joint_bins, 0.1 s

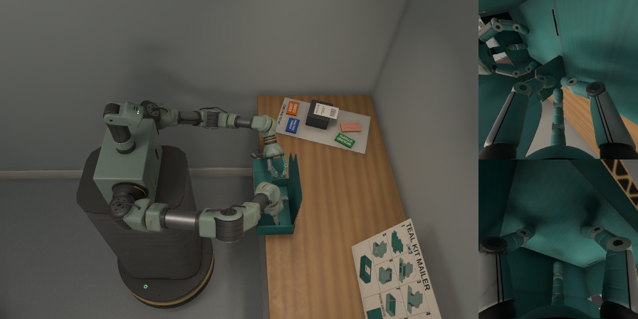R joints 102 15 -128 86 -95 50 137, 587 -51 875, 21 17 -96, -15 98 14, 81, tips 0 -49 147, 42 24 147, -42 24 147. L joints 45 30 -32 80 111 -84 -18, 604 119 897, 24 -78 -58, -32 50 -81, 12, tips 0 14 147, 12 -7 147, -13 -7 147. Torso joints 363. Base. Camera 438 -803 2356, -1 57 -82, 100 1 0

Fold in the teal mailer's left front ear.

128 128 128 128 128 128 128 154 128 128 128 128 128 128 128 128 128 121 139 131 145 125 133 137 22 128 128 128 128 128 128 128 128 128 128 128 128 128
